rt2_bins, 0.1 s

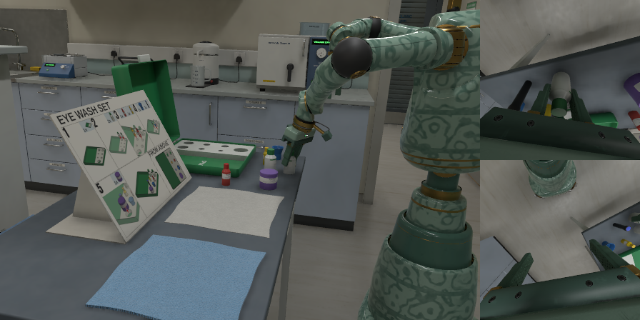R 412 -8 1051, 0 0 -100, 0 100 0, 110. L 445 301 862, 29 -5 -96, 21 98 1, 36. Base. Camera -24 1479 1249, 46 -84 -30, -87 -49 3

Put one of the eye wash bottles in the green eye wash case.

0 128 128 128 128 128 128 0 127 128 132 128 128 128 182 128 128 128
